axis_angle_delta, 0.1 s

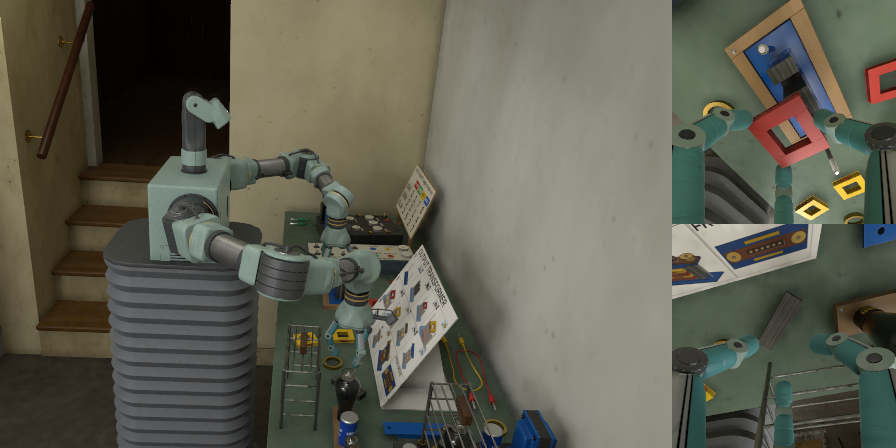R 452 -294 964, -1 0 -100, -70 -72 0, 54, tips 0 -35 146, 31 17 146, -31 17 146. L 434 201 956, 0 1 -100, 100 -2 0, 66, tips 0 39 146, 34 -22 146, -38 -22 146. Base. Camera 287 -1503 1779, 8 93 -36, 100 -5 8

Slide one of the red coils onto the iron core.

right position: -0.1 0.0 -5.3; rotation: 0.16 -0.98 -0.12 0.3; gripper: 5.4; thumb: 0.0 0.0 0.0; index: 0.0 0.0 0.0; middle: 0.0 0.0 0.0
left position: 0.0 0.0 0.1; rotation: -0.19 -0.34 0.92 0.1; gripper: 5.1; thumb: -0.1 -0.8 -0.2; index: -1.7 0.4 -0.4; middle: 1.9 0.9 -0.5
base: 0.0 0.0 0.0
